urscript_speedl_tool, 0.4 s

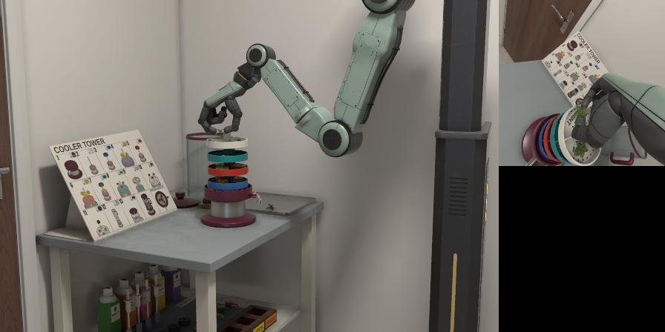R -90 267 2086, 0 99 13, -99 -1 13, 9, tips 22 35 129, 24 75 131, 8 52 82, -13 50 73. Camera 548, 0 17 98, 100 1 0

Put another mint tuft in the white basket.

speedl(in_tool([-0.018, -0.008, 0.053, 0.00, 0.00, 0.00]), a=5)
rq_move(243)
set_thumb([0.000, 0.000, 0.000])
set_index([0.000, 0.000, 0.000])
set_middle([0.000, 0.000, 0.000])
set_ring([0.000, 0.000, 0.000])
